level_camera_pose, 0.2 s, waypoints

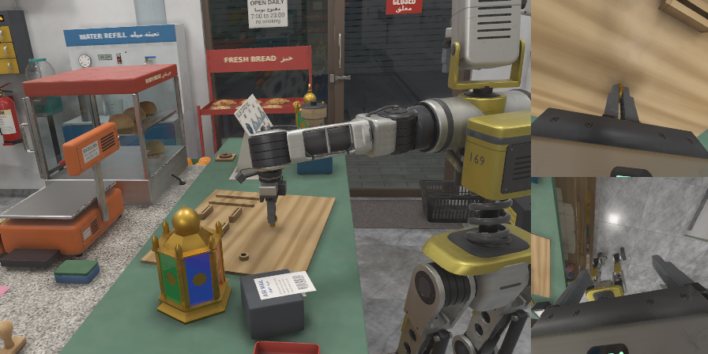R 612 187 1443, 0 100 0, 96 0 27, 110. L -9 562 1189, 0 100 0, 15 0 99, 6. Base. Camera 603, -2 34 94, 100 5 0
R653547611500600500596500527110 L498640547500600500515500599006 B500500500

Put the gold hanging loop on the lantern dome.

L496634544500600500507500600000
